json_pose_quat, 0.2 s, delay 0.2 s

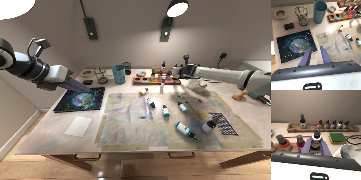R 771 -353 77, 82 -19 -54, -23 -97 0, 32. L 482 237 173, 47 -24 -85, -17 -97 18, 40. Base. Head -2 42. Camera 154 -3 459, 74 -2 -67, -3 -100 0
{"right": {"position": [0.771, -0.353, 0.077], "rotation": [0.055, 0.873, -0.100, 0.474], "gripper": 0.032}, "left": {"position": [0.482, 0.237, 0.173], "rotation": [0.110, 0.960, -0.061, 0.251], "gripper": 0.040}, "base": [0.000, 0.000, 0.000], "head": [-0.034, 0.732]}

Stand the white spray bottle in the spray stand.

{"right": {"position": [0.771, -0.352, 0.067], "gripper": 0.029}, "head": [-0.032, 0.731]}
